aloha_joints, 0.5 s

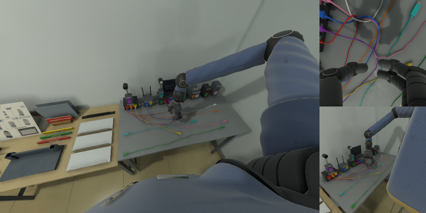R joints 96 46 -124 119 -57 -12 -42, 622 -240 866, 5 6 -100, -93 -35 -7, 22, tips 0 -23 159, 15 22 160, -15 22 160. Torso joints 806. Base. Head -12 50. Camera 132 -23 1617, 62 -13 -77, -21 -98 0
[1.673, 0.794, -2.169, 2.074, -0.994, -0.207, -0.733, 0.15, 0.000, -0.023, 0.159, 0.015, 0.022, 0.160, -0.015, 0.022, 0.160, 0.806, 0.000, 0.000, 0.000, -0.210, 0.874]

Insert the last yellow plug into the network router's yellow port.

[1.651, 0.820, -2.158, 2.125, -1.034, -0.187, -1.414, 0.14, 0.000, -0.023, 0.159, 0.015, 0.022, 0.160, -0.015, 0.021, 0.160, 0.808, 0.000, 0.000, 0.000, -0.210, 0.874]
